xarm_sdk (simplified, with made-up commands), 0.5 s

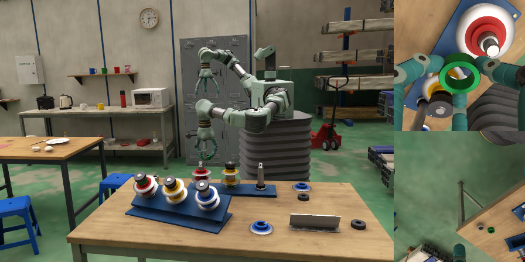R 374 -257 462, 0 0 -100, 0 100 0, 142, tips 0 -82 147, 71 41 147, -71 41 147. L 451 320 195, 0 0 -100, 73 -68 -1, 39, tips 0 27 146, 23 -13 146, -24 -14 146. Base. Camera 595 1781 647, -7 -97 -21, -100 8 -5
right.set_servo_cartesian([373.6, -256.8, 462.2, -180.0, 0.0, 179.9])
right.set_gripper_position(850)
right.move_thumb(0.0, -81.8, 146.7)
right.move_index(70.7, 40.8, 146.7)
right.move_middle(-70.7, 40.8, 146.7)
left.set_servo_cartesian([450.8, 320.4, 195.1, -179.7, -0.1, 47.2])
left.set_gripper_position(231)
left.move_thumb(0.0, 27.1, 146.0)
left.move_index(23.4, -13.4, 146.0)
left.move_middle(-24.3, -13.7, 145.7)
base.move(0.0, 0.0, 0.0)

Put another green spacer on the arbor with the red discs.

right.set_servo_cartesian([372.9, -257.3, 462.3, -180.0, -0.1, 179.9])
left.set_servo_cartesian([477.0, 279.6, 164.5, -179.9, -0.1, 47.2])
left.set_gripper_position(143)
left.move_thumb(0.0, 7.0, 137.0)
left.move_index(-2.6, 1.6, 132.0)
left.move_middle(0.7, 1.3, 132.7)
base.move(-0.1, 0.0, 0.0)
